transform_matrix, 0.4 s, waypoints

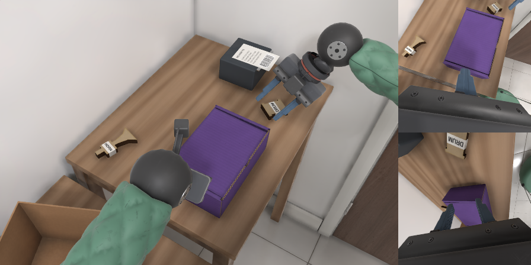R 624 -327 117, 36 43 -83, -90 -8 -43, 51. L 593 -42 134, 33 -49 -81, -90 -41 -12, 0. Base. Camera 264 224 764, 48 -44 -76, -66 -75 1
right matrix: 0.248 -0.901 0.356 0.624 -0.898 -0.076 0.433 -0.327 -0.363 -0.428 -0.828 0.117; gripper: 0.051
left matrix: 0.273 -0.903 0.330 0.593 -0.767 -0.412 -0.492 -0.042 0.580 -0.119 -0.806 0.134; gripper: 0.000
base: 0.000 0.000 0.000

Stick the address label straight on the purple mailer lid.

right matrix: 0.311 -0.612 0.727 0.700 -0.944 -0.113 0.309 -0.475 -0.107 -0.783 -0.613 0.122
left matrix: 0.274 -0.903 0.330 0.593 -0.767 -0.412 -0.492 -0.042 0.581 -0.118 -0.805 0.134
base: 0.000 0.000 -0.001
